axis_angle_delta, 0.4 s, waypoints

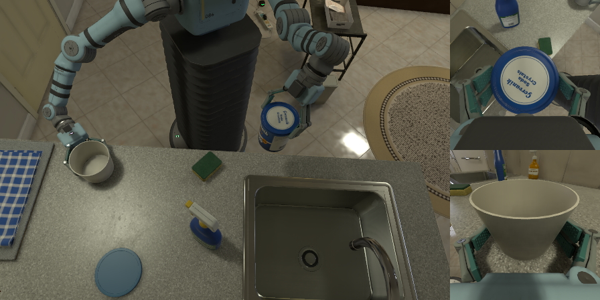R 278 -594 32, 95 20 -26, 21 -98 0, 113. L 546 -60 292, 9 -51 -86, -98 -17 0, 108. Camera 856 -443 998, -38 26 -89, 48 87 5

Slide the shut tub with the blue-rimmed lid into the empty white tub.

right position: -0.1 0.1 2.5; rotation: 0.22 -0.11 0.97 0.1; gripper: 10.3
left position: -0.1 0.1 0.2; rotation: -0.51 -0.85 0.15 0.1; gripper: 10.2
